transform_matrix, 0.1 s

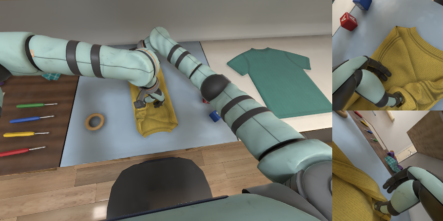R 655 98 25, 15 37 -92, -4 93 37, 30, tips 13 18 104, 17 60 105, 3 61 105. L 429 6 31, 0 47 -88, -11 88 46, 40, tips 13 -13 104, 17 -66 105, 3 -65 105. Base. Head -9 49. Camera 221 -12 438, 40 -10 -91, -14 -99 5
right matrix: -0.988 -0.038 0.152 0.655 0.021 0.928 0.371 0.098 -0.155 0.370 -0.916 0.025; gripper: 0.030; thumb: 0.013 0.018 0.104; index: 0.017 0.060 0.105; middle: 0.003 0.061 0.105
left matrix: -0.994 -0.107 -0.002 0.429 -0.095 0.879 0.467 0.006 -0.048 0.465 -0.884 0.031; gripper: 0.040; thumb: 0.013 -0.013 0.104; index: 0.017 -0.066 0.105; middle: 0.003 -0.065 0.105
base: 0.000 0.000 0.000
head: -0.150 0.849

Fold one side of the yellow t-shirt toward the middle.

right matrix: -0.988 -0.038 0.152 0.655 0.021 0.928 0.371 0.097 -0.155 0.370 -0.916 0.026
left matrix: -0.994 -0.107 -0.002 0.429 -0.095 0.879 0.467 0.006 -0.049 0.465 -0.884 0.032; gripper: 0.041; thumb: 0.012 -0.012 0.105; index: 0.018 -0.066 0.105
